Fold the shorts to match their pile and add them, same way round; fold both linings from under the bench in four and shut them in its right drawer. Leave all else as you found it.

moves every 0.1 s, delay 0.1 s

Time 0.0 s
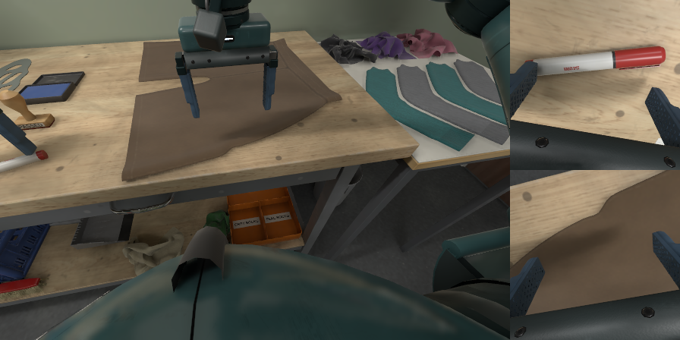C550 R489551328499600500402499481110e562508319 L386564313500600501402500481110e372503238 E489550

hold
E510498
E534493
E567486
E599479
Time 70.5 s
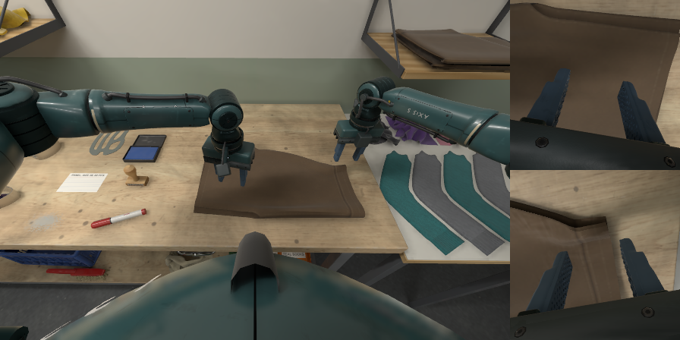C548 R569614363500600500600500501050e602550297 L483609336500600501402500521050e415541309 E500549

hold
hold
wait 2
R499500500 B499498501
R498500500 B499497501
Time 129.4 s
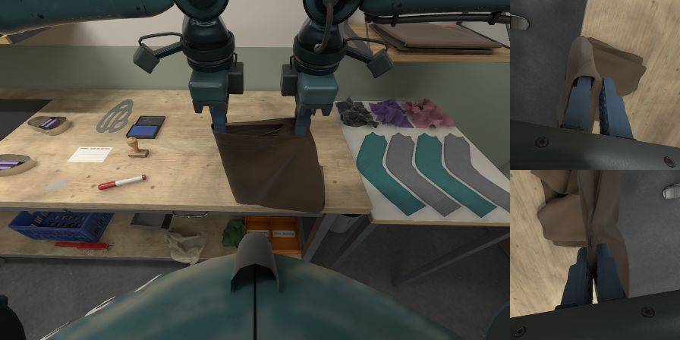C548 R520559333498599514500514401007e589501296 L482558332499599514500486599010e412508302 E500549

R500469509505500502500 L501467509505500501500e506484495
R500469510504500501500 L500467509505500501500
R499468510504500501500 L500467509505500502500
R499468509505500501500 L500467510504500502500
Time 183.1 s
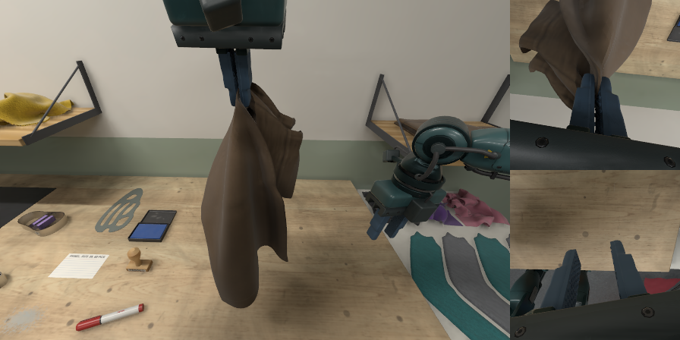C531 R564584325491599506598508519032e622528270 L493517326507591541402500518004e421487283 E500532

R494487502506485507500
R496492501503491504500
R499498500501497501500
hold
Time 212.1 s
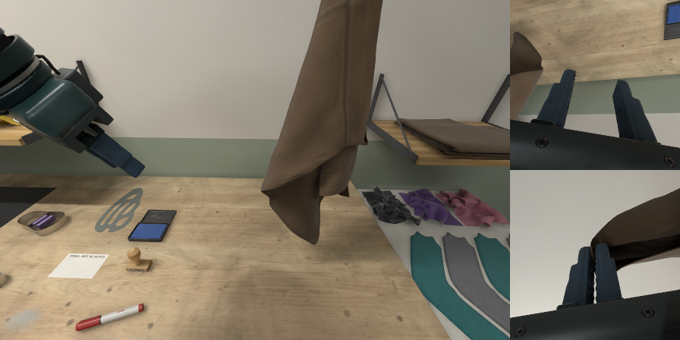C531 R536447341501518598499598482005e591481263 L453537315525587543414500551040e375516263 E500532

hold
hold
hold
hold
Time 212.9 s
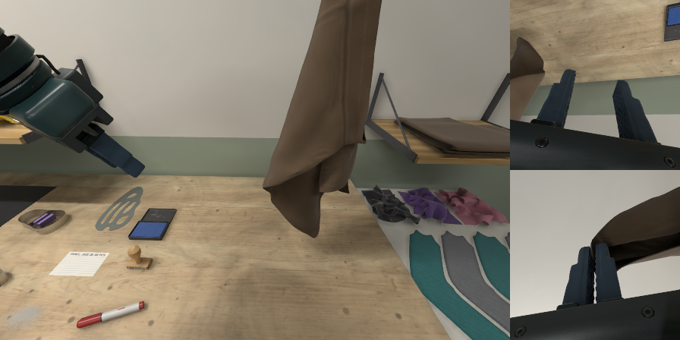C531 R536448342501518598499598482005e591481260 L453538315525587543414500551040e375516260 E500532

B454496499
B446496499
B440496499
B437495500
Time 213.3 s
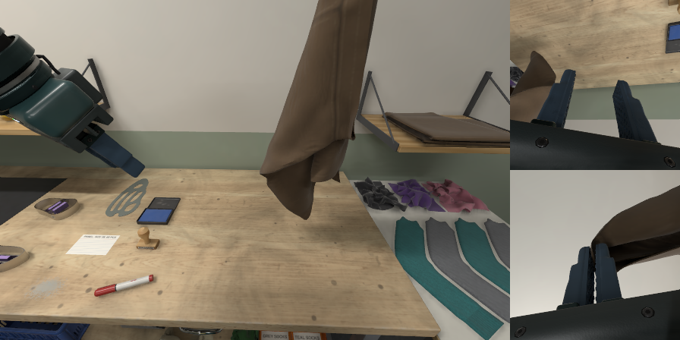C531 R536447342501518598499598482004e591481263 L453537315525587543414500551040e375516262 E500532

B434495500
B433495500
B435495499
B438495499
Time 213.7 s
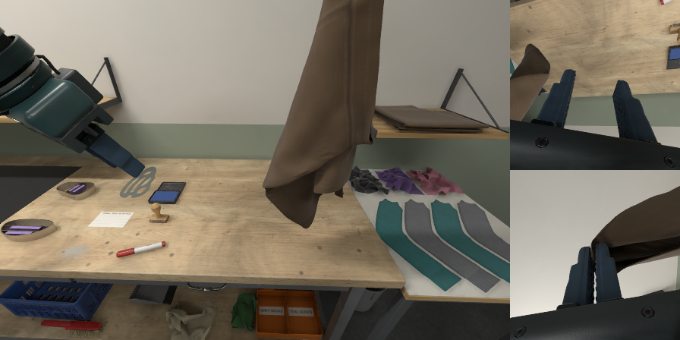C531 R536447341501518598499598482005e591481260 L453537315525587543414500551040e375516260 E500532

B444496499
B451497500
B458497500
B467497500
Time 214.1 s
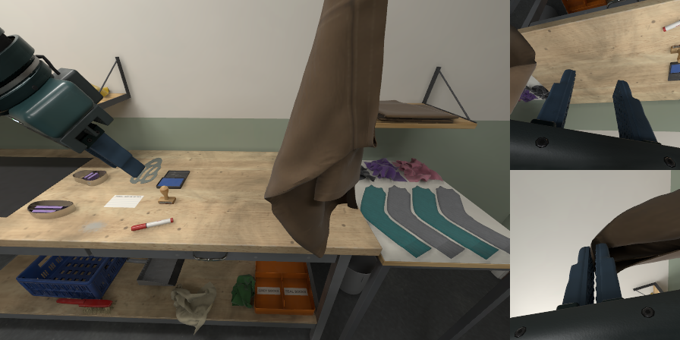C531 R536447341501517598499598483005e591481264 L453537315525586543414500551040e375516263 E500532

B478498500
B489499500
hold
hold
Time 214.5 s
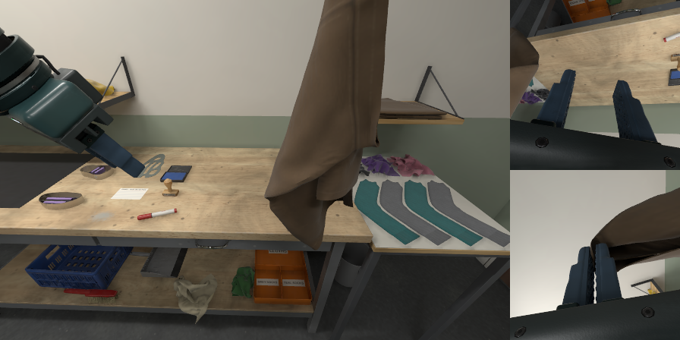C531 R536447341501517598499598483005e591481264 L453537315525586543414500550040e375516263 E500532

hold
hold
hold
hold
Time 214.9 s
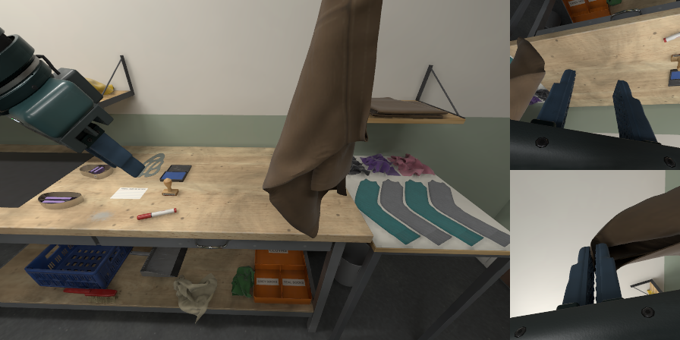C531 R536447341501518598499598482005e591481263 L453537315525587543414500551040e375516263 E500532

R499510500495500500500 L499502500
R498519499490500500500 L499503500
R498523498488500500500 L499504499
R498522498488500500500 L498504499
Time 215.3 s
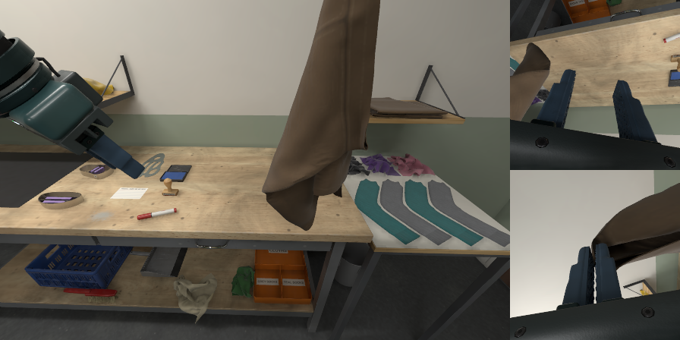C531 R535453341501527596499596473004e590482264 L452538315525587543414500551040e374516263 E500532

R498522499488500500500 L498504500
R497522499488500500500 L499504500
R497523498488500500500 L499505499
R498522497489500500500 L499505499
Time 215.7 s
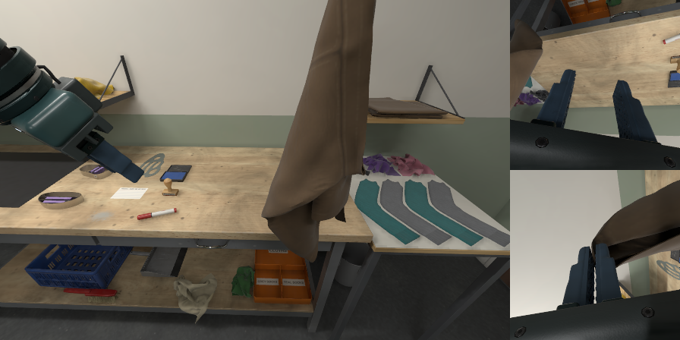C531 R534463341500544590500590456004e589482267 L452540314525587543414500551040e374518262 E500532

R498522497488500500500 L499504499
R498522498488500500500 L499504500
R497522498488500500500 L498504500
R497522498488500500500 L498504500
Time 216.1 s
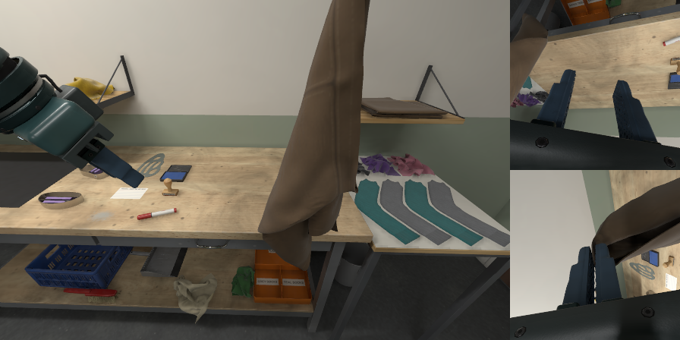C531 R533473340500560580500580440004e588483270 L451542314525587543414500550040e373519262 E500532

R498521497488500500500 L499504499
R498521497488500500500e497501505 L499504499
R498521497488500500500e496501505 L499504499
R497522496488500500500e496503506 L499504499
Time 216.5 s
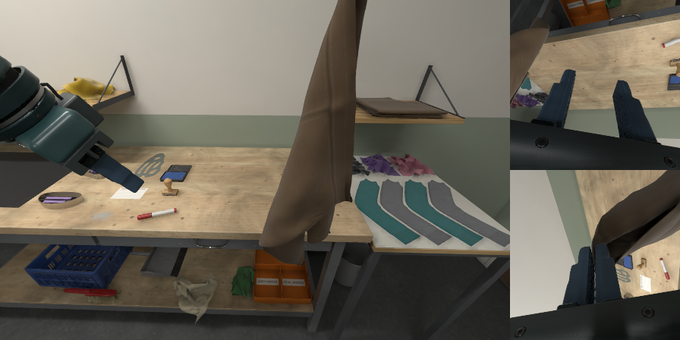C531 R532481339500572570500570428004e586484272 L451544314525587543414500550040e372520261 E500532

R497522497488500500500 L498504500
R498521497488500500500 L498504500
R498520497488500500500 L499504499
R498521496488500500500 L499504499
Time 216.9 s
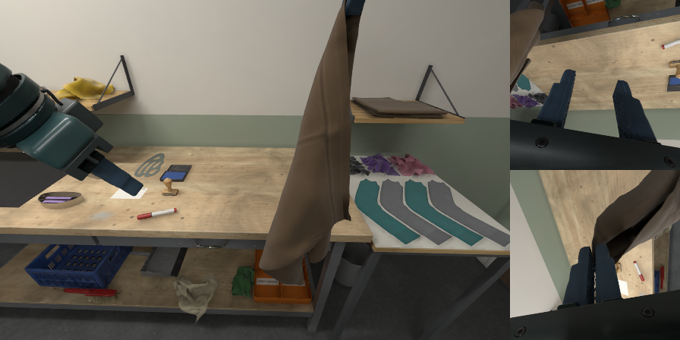C531 R531491338500583555500555417004e585485275 L450545314525587543414500550040e372521261 E500532

R497521496488499500500 L499504500
R498519497489499500500e497502505 L498504500
R498513498492495498500e498498499 L498505500498500499500
R498506498496490497500e499498499 L498506499497500498500
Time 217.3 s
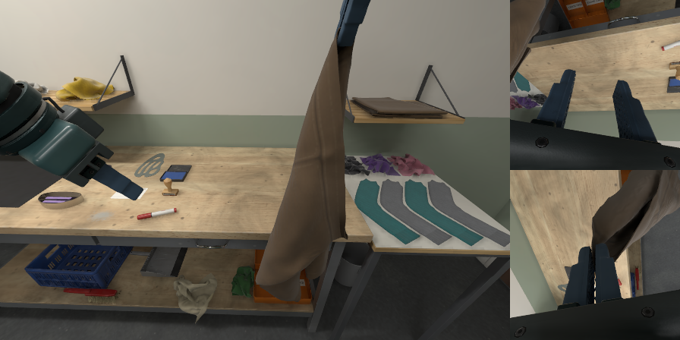C531 R530501336500592538502538408004e583487278 L450547314525587543414500551040e371522260 E500532

R498502498498488497500 L498506499496499497500
R498502499499487497500 L499507500496499497500
R498503500499487497500 L499507501496500498500
R499503499498488497500 L498507500496500498500
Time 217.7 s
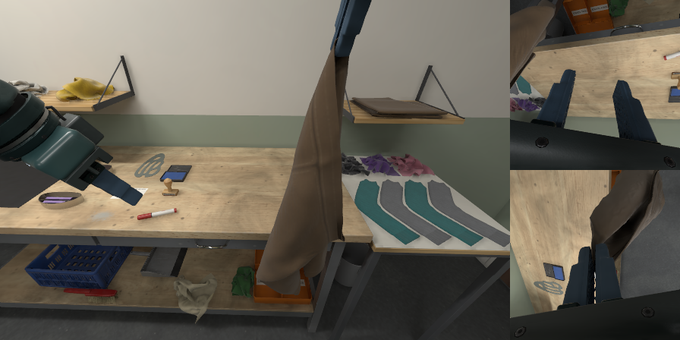C531 R529502336497594535521535409004e584488279 L449550314529588538413507550040e370524259 E500532

R499503499498488497500 L498506499495499498500
R498503499499487497500 L498506500496499498500
R498503499499487496500 L499507500496500497500
R498503499498488496500 L498507500496500497500
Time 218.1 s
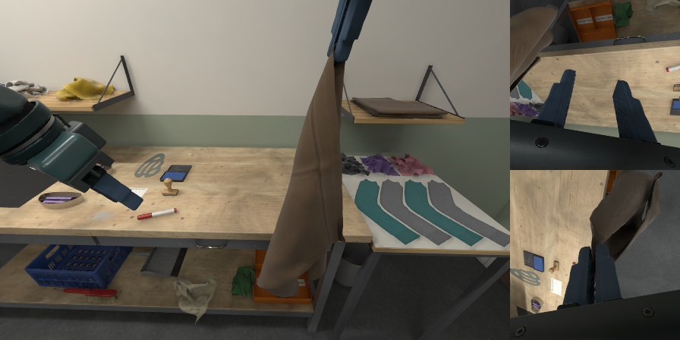C531 R529504336496594532539531414004e584489281 L448553314531589533413512548040e370526259 E500532

R498503499498488497500 L498507500496499498500
R498503499499487497500 L498506500496499498500
R499503499499488497500 L499506500496500498500
R499503499498488496500 L499506500496500497500
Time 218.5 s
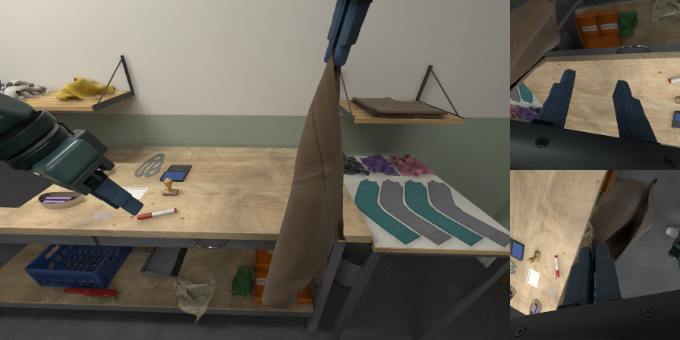C531 R528506335495595529557527422004e584491282 L447556314534590527414519547040e369528259 E500532

R498503499498488496500 L498506500496499497500
R498502499498487497500 L498506500496499498500
R499502498499487497500e499498498 L498507500496500498500
R499503498499488497500e498495495 L499507500495500498500
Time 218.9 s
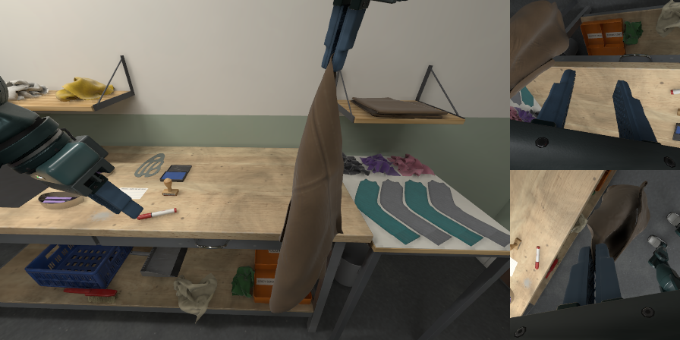C531 R527507335495597525572522434004e583491283 L447559314537590522414525545040e369529258 E500532

R498503498498488497500 L498506499496500498500
R498502499498488497500 L498506500496500498500
R499503500499488496500 L498507500496499497500
R499503500499488497500 L499506500496499497500
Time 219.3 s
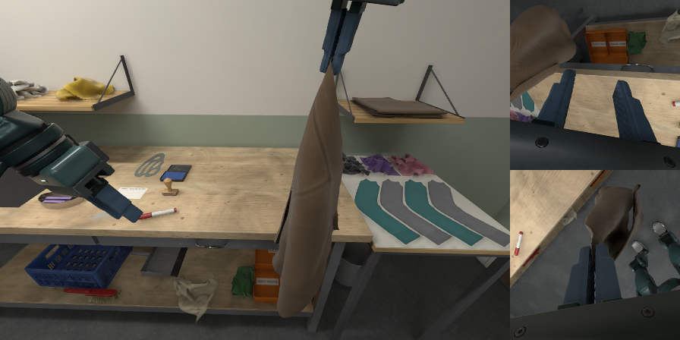C531 R527508334495597522584516448004e582491284 L446561314540590516415531543040e369531258 E500532

R499501499499492498500 L499503500
hold
hold
hold
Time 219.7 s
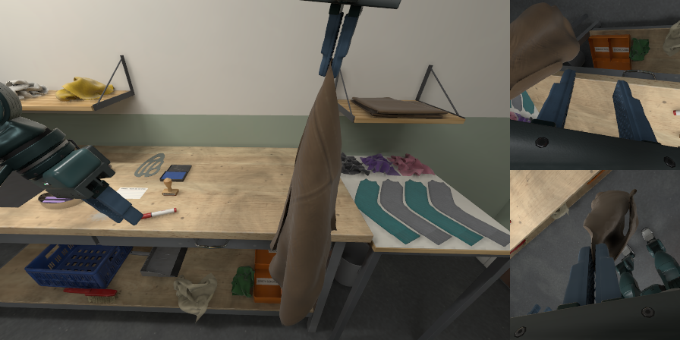C531 R526509334496598521589514456004e581491284 L446563314542590514415534541040e368531258 E500532

R500501499499495499500e499496497 L500503500498500499500
R499503499499490497500e498494495 L499505500496500498500
R498503499499488496500 L498506500496500498500
R498503499498487497500 L498506500496499498500
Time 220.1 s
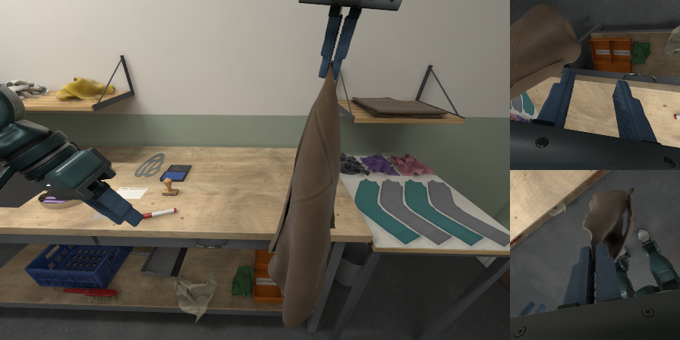C531 R526510334496598520593511464004e581490283 L445564314544589511416537540040e368532258 E500532

R499503499498487497500 L498507500496499498500
R500503499498488497500e497497499 L498507500496500497500
R499502499499488497500e496494496 L498506499496500497500
R499502499499488496500 L498505500496499498500
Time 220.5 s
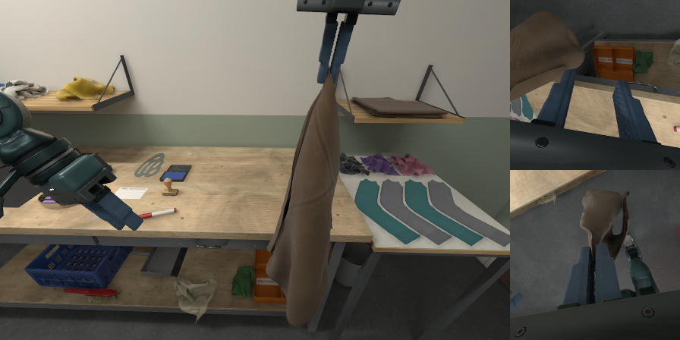C531 R526512334498599516598505482004e579490283 L444567314547588505417542537040e368533258 E500532

R499503499498487496500 L499506500496499498500
R499503500498487497500 L499507500496500497500
R499502500499488498500 L499506501497499496500
R499501499500488498500 L500506501498499496500
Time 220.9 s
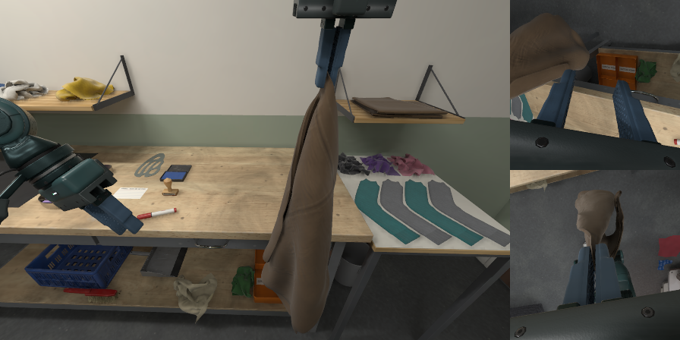C531 R525513334500599514600500501004e578491285 L444570314551586501419547534040e368534258 E500532

R499500499500487498500e499497497 L501506500498499496500
R499500500499487499500e498494495 L501506501498498495500
R498500500499487499500 L501507501498498495500
R498501500500487498500 L501507501499499495500
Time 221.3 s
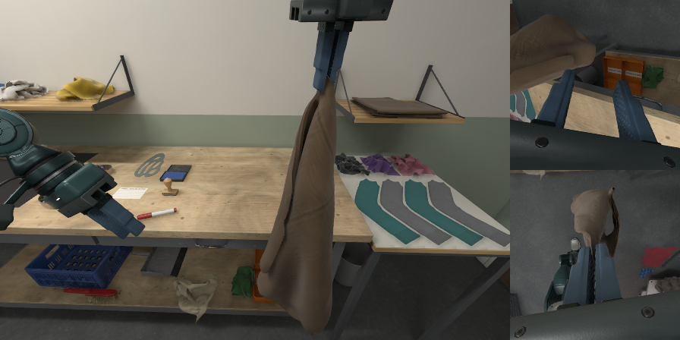C531 R525514334499599513598498521004e578490284 L444572315557582499421554530040e367536257 E500532

R498501500500488498500 L501506502499498495500
R499501499500488499500 L501506501498498495500
R499500499500487499500 L501506501498499495500
R499500500499487499500 L501506501499499495500
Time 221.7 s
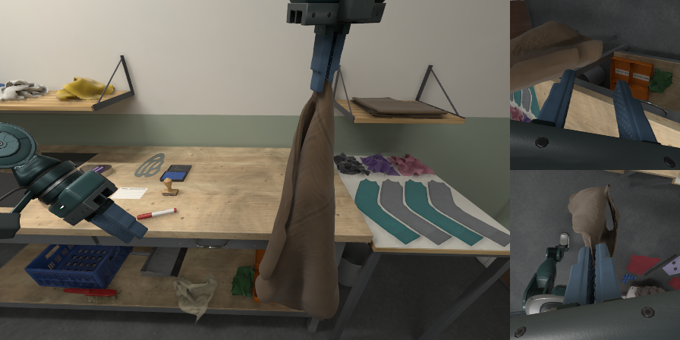C531 R524515334499599513592496539004e578491285 L445575315563578499425560527040e367538256 E500532

R498501500499487498500 L501506501499498495500
R498501500500487498500 L501507501498498495500
R498501499500487499500 L501507501498499495500
R499501499499488499500e499497497 L501506501499499495500
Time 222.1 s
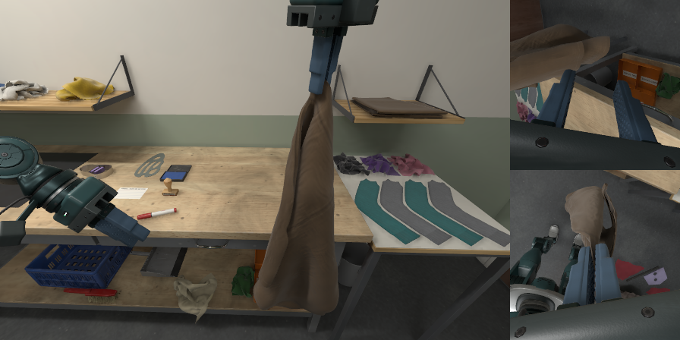C531 R523515334499599512582494556004e578492286 L445578316568573499429567524040e366540255 E500532

R499501500499488498500e497493494 L501506501499498495500
R498500500500487498500 L501506501498498495500
R498500499500487499500 L501506501498499495500
R499501500500487499500 L501506502499499495500
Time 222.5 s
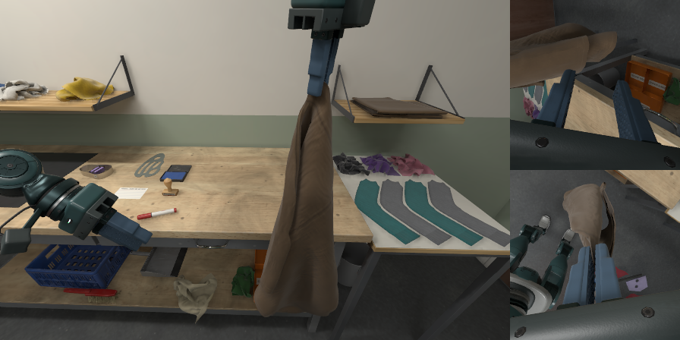C531 R523516334499599511570492571004e577491286 L446581317574568498434572521040e366541254 E500532

R499501500500487499500 L501506502499498495500
R499501499499487498500 L501506501498498495500
R498501499499487498500 L501506501498498495500
R498501500500488499500 L501506501499499495500
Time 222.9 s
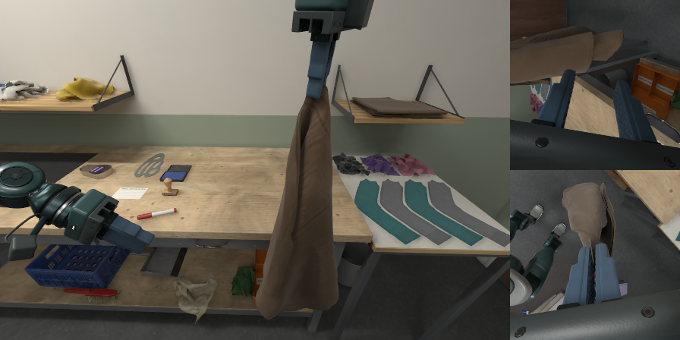C531 R522517333499599510554492584004e577492287 L446584317579562499439577518040e366542254 E500532

R499500500500488499500 L500506501499499495500
R499500500499487498500e498497498 L500506501498498495500e500499500
R498501500499487498500e497494495 L501506502498498495500
R498501500500487499500 L501505502499499495500
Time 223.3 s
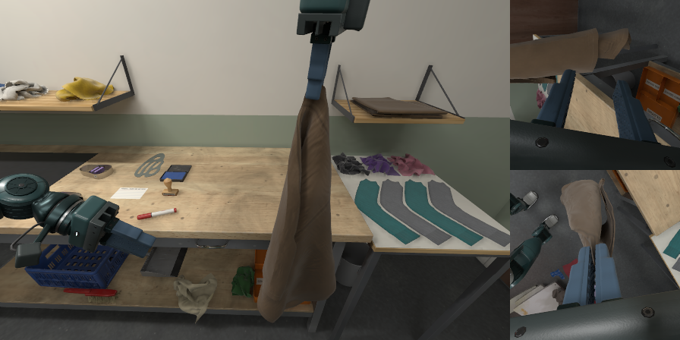C531 R522517334499600510539491592004e576492287 L446586318583556499444582515040e366543254 E500532

R499500500500487499500 L501506501498499495500
R499500500500487498500 L501506501498498495500
R499501500500488498500 L501507501499498495500
R498501499499488498500 L500506501499499495500
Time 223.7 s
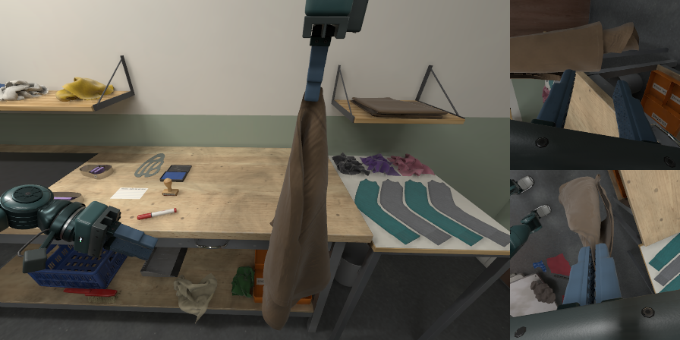C531 R521518334500600510518491598004e576492287 L447589319587549500451587511040e366544254 E500532

R499501499499487499500 L501505501498499495500
R499501500500488499500 L501505502498498495500
R500500500500493499500
L500501500500500499500
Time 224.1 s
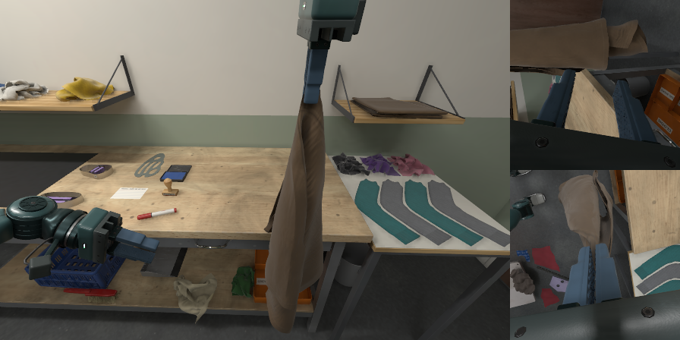C531 R520519334500600509501491600004e576493288 L447591319590543501457590508040e366545255 E500532

hold
hold
hold
hold
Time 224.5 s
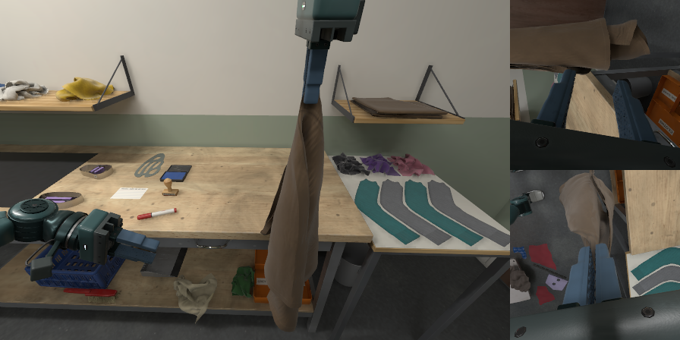C531 R520519334500600509500491600004e576493288 L447591319591542501458590508040e366545255 E500532

hold
hold
hold
hold
hold
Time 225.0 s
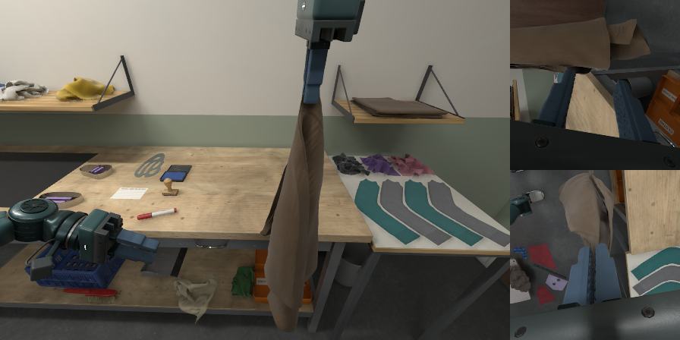C531 R520518334500600509500491600004e576493288 L447591319591542501458590508040e366545255 E500532

hold
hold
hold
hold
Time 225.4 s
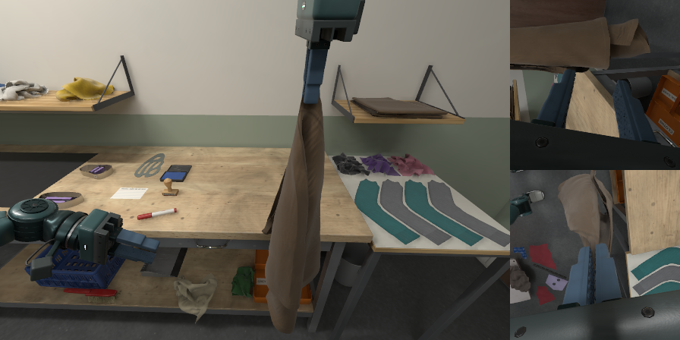C531 R520518334500600509500491600004e576493288 L447591319591542501458590508040e366545255 E500532

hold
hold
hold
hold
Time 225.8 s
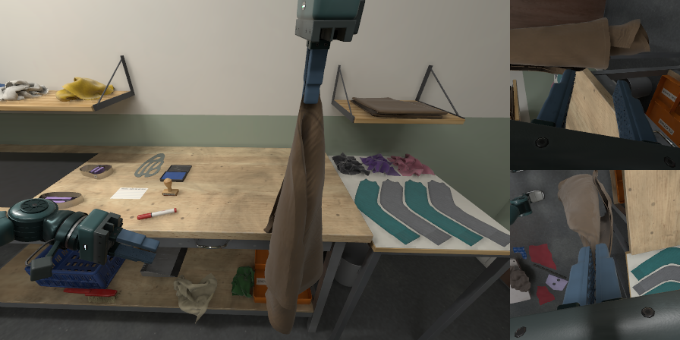C531 R520518334500600509500491600004e576493288 L447591319591542501458590508040e366545255 E500532

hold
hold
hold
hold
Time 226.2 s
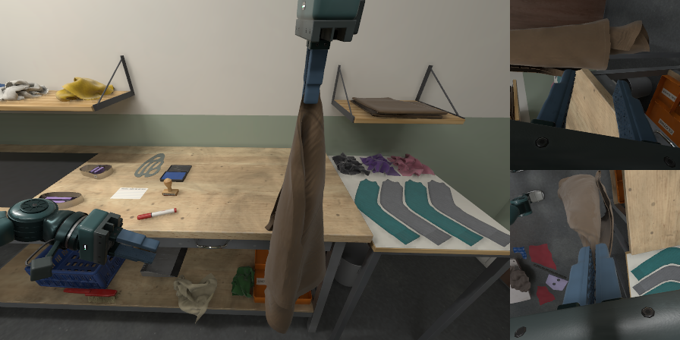C531 R520518334500600509500491600004e576493288 L447591319591542501458590508040e366545255 E500532

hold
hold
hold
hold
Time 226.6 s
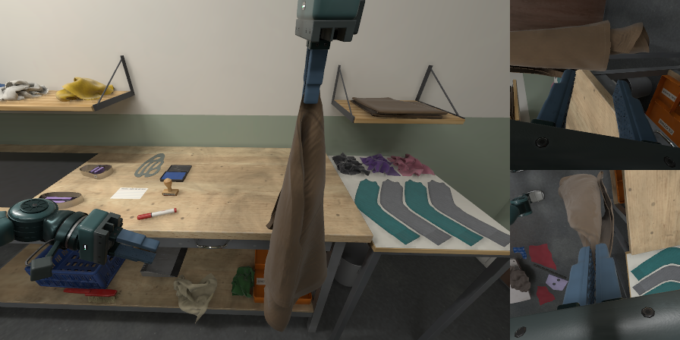C531 R520518334500600509500491600004e576493288 L447591319591542501458590508040e366545255 E500532

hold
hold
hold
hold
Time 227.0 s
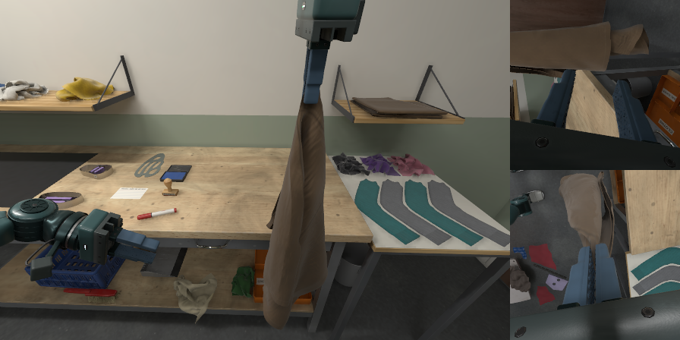C531 R520518334500600509500491600004e576493288 L447591319591542501458590508040e366545255 E500532

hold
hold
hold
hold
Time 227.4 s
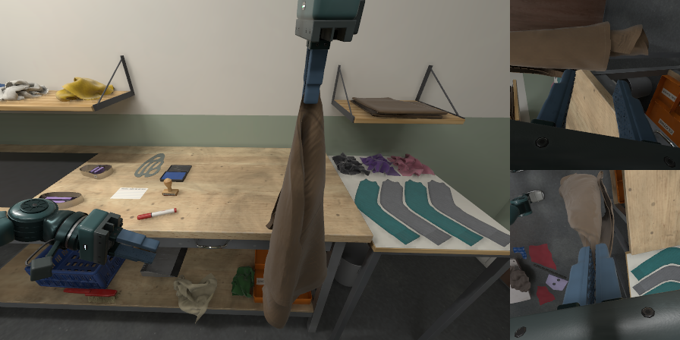C531 R520518334500600509500491600004e576493288 L447591319591542501458590508040e366545255 E500532

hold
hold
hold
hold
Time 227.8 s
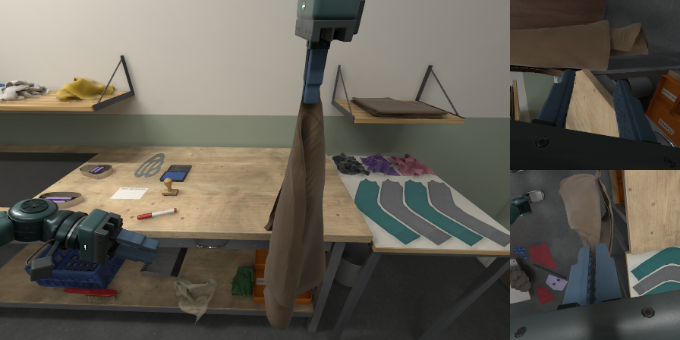C531 R520518334500600509500491600004e576493288 L447591319591542501458590508040e366545255 E500532

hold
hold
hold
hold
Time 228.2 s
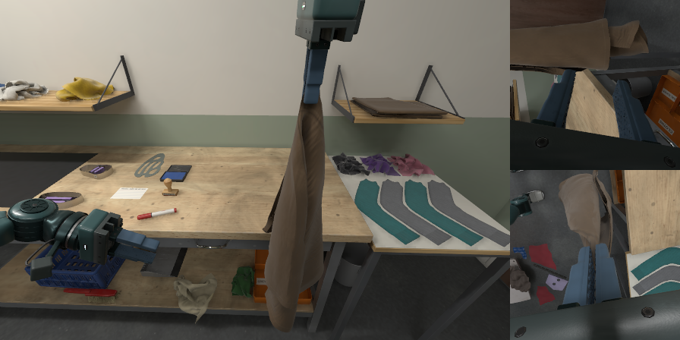C531 R520518334500600509500491600004e576493288 L447591319591542501458590508040e366545255 E500532

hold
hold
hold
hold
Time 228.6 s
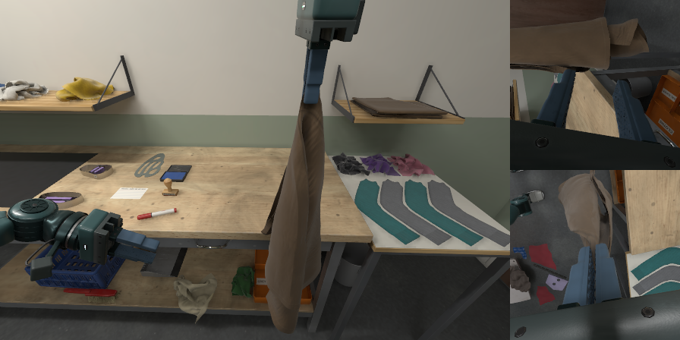C531 R520518334500600509500491600004e576493288 L447591319591542501458590508040e366545255 E500532

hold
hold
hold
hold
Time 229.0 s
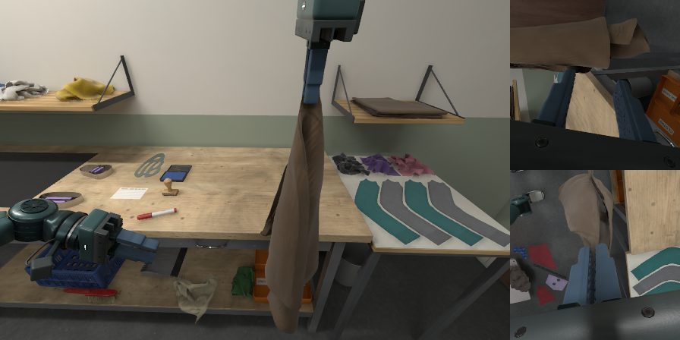C531 R520518334500600509500491600004e576493288 L447591319591542501458590508040e366545255 E500532

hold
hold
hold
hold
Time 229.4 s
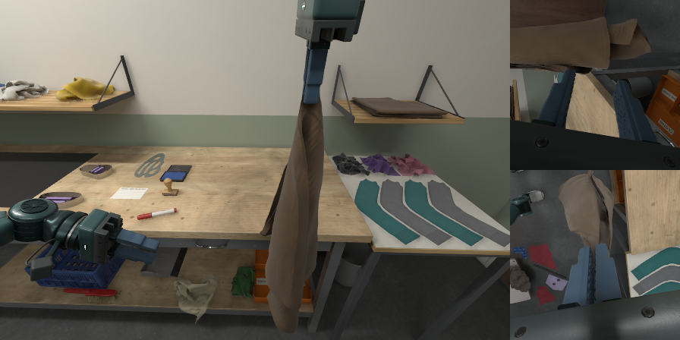C531 R520518334500600509500491600004e576493288 L447591319591542501458590508040e366545255 E500532

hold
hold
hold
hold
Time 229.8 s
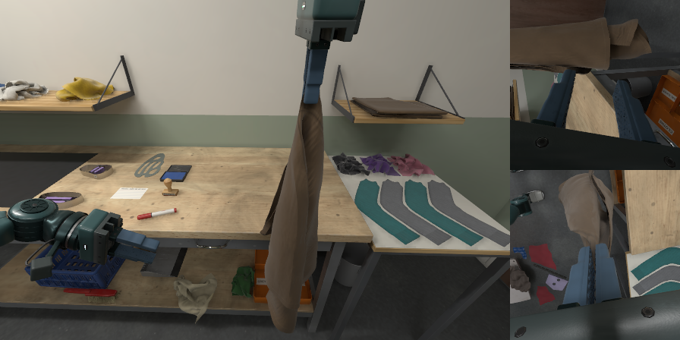C531 R520518334500600509500491600004e576493288 L447591319591542501458590508040e366545255 E500532

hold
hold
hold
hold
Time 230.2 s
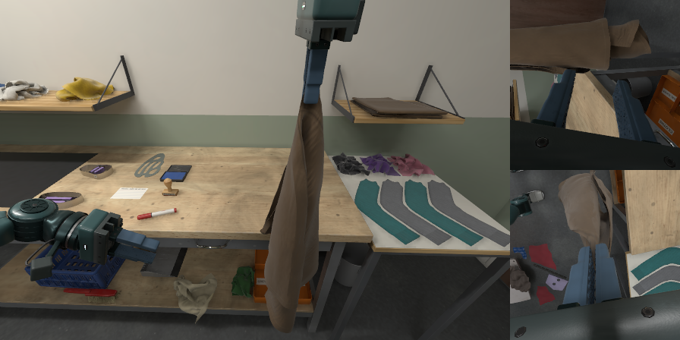C531 R520518334500600509500491600004e576493288 L447591319591542501458590508040e366545255 E500532

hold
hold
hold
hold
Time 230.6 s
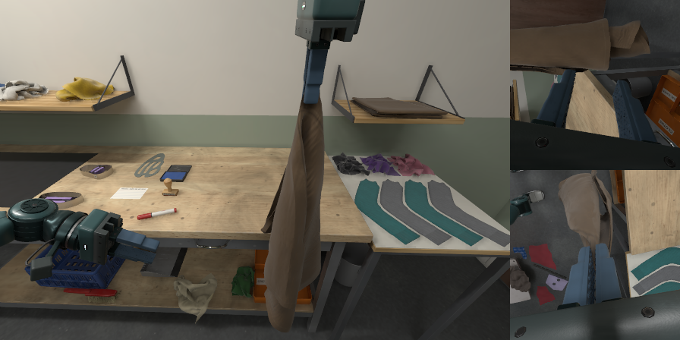C531 R520518334500600509500491600004e576493288 L447591319591542501458590508040e366545255 E500532

R500499500500497500500e500497497 L504503502506502499520
R500499500500494500500e500495495 L507506505512503498500
R500499500500494500500 L508507507515503497500
R500499500500494500500e500497497 L508507507515504498500
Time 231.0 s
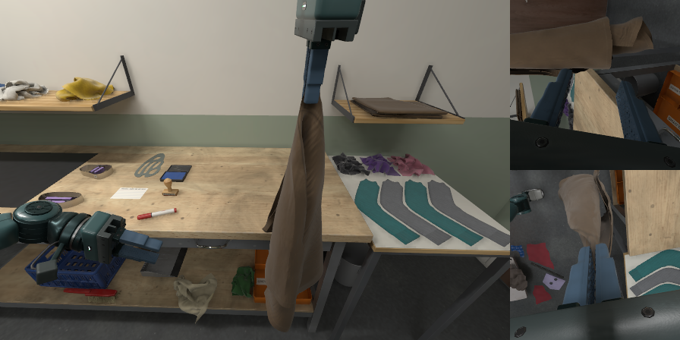C531 R520518334500600509494491599004e576492287 L449593321591541503460589520055e367547257 E500532

R500499500500494500500 L508507507515504498500
R500499500500494500500 L509507506515504497500
R500500499500494500500 L509507506514503497500e503510506
R500499499500493500500 L508507507514503498500e503515504
